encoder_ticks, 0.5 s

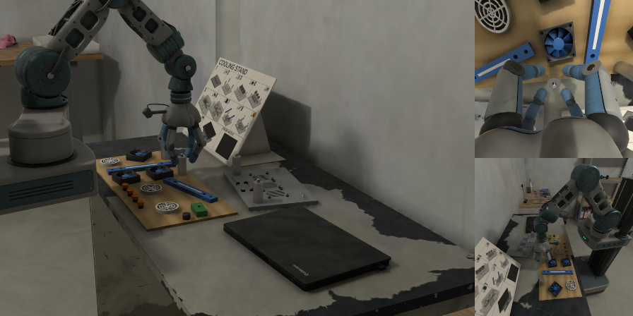R joints -69 69 36 109 0 36 -31, 497 155 67, 0 0 -100, 85 52 0, 50, tips 0 -35 158, 35 0 158, 0 34 157, -34 0 157. Torso joints 578. Base. Camera -310 -1392 641, 51 80 -32, 84 -54 1
1266,2831,2456,3285,2047,2454,1691,50,0,-35,158,35,0,158,0,34,157,-34,0,157,578,0,0,2048

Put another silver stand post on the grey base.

1270,2827,2491,3286,2046,2416,1691,50,0,-35,158,35,0,158,0,35,157,-35,0,157,578,0,0,2048
